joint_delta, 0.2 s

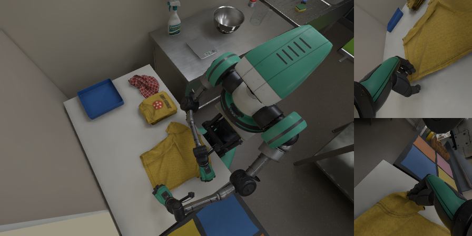R joints 38 6 -60 98 47 -72 -19, 345 170 865, -1 3 -100, 8 100 3, 0, tips 14 44 124, 22 50 126, 2 50 126, -12 47 122, -28 49 110. L joints 57 17 -39 48 76 -72 -82, 613 117 837, 15 -3 -99, -4 100 -3, 40, tips 15 -19 124, 21 -74 125, 4 -75 126, -13 -75 121, -28 -77 109. Torso joints 291. Base. Camera 613 160 1916, -28 -34 -90, -83 55 5

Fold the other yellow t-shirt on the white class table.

R500500500499500500499500t505532483i497481491m503490495r500500500l500500500 L501496500489500503493499t500500500i500500500m500500500r500500500l500501500 B500500500
